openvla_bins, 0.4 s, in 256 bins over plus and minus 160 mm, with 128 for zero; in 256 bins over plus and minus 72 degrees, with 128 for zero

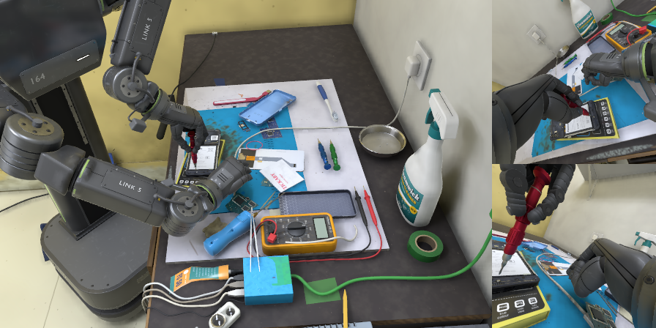R -19 15 950, 30 2 96, 61 -78 -17, 0, tips 18 37 67, 15 38 104, 5 37 62, -8 33 56, -19 32 50. L -118 -36 921, 8 74 67, -96 23 -14, 2, tips 13 -32 104, 20 -45 105, 4 -50 105, -9 -36 47, -18 -35 43. Camera 707, -5 -72 -69

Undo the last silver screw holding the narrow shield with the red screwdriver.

128 128 128 128 128 128 0 128 128 128 128 128 128 128 128 128 128 128 128 128 128 128 127 126 129 131 183 181 0 127 129 129 128 128 128 129 127 129 128 128 128 128 128 128
